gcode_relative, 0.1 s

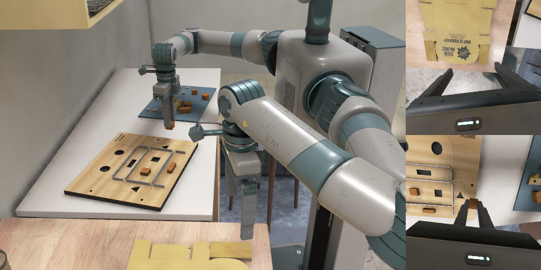R 457 -283 96, 0 0 -100, -49 -87 0, 26. L 355 364 207, 0 0 -100, 0 -100 0, 128. Base. Camera 516 980 761, -12 -86 -50, -99 16 -3

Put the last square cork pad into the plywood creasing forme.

T1 G91 G1 X10.7 Y20.3 Z-0.7 A0.0 B0.1 C0.7 S0.0
T2 G91 G1 X0.0 Y0.5 Z-0.2
